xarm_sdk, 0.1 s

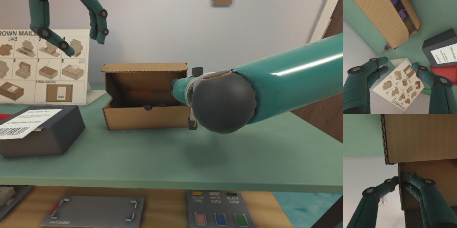R 566 -95 108, 98 -3 -20, 3 100 2, 0, tips 0 -8 145, 12 7 146, -12 7 146. L 540 137 222, 56 7 -82, -64 67 -38, 50, tips 0 34 145, 12 -33 146, -12 -33 147. Base. Head -7 28. Camera 194 -11 220, 88 -10 -47, -12 -99 0
right.set_servo_cartesian([566.2, -95.3, 108.4, 173.8, 78.4, 172.0])
right.set_gripper_position(0)
right.move_thumb(0.0, -8.2, 144.9)
right.move_index(11.5, 6.7, 146.2)
right.move_middle(-11.5, 7.2, 145.9)
left.set_servo_cartesian([539.6, 137.1, 222.1, -155.2, 24.7, -125.1])
left.set_gripper_position(336)
left.move_thumb(0.0, 34.0, 145.3)
left.move_index(11.5, -32.8, 146.3)
left.move_middle(-11.5, -32.9, 146.6)
base.move(0.0, 0.0, 0.0)
head.move(-6.8, 28.0)

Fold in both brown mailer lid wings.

right.set_servo_cartesian([567.5, -95.8, 107.1, 175.0, 78.4, 173.0])
right.move_thumb(0.0, 3.0, 139.3)
right.move_index(11.5, -1.0, 142.9)
right.move_middle(-11.5, -1.7, 142.1)
left.set_servo_cartesian([543.2, 119.8, 228.5, -157.0, 16.9, -120.9])
left.set_gripper_position(337)
left.move_thumb(0.0, 34.1, 145.3)
left.move_index(11.5, -32.9, 146.3)
left.move_middle(-11.5, -33.0, 146.5)
base.move(0.0, 0.2, 0.0)
